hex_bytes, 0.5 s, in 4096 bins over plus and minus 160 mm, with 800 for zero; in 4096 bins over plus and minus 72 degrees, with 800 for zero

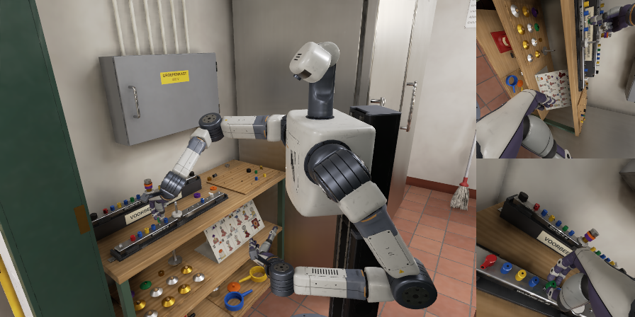R -341 592 986, -8 99 9, -68 -12 72, 7, tips 15 34 124, 24 55 125, 6 56 125, -10 43 56, -22 42 51. L 63 609 859, 23 -26 94, 67 -66 -34, 96, tips 15 12 123, 21 -106 124, 4 -106 125, -13 -107 122, -28 -104 102. Base. Camera 662, -2 34 94, 100 4 0

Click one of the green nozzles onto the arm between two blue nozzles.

7FD8038CE888802801FFF7FF80E7F98007E77F48027F37FF800800800800800800800800800800800800000800800800800800800800800800800800800800800800800800800
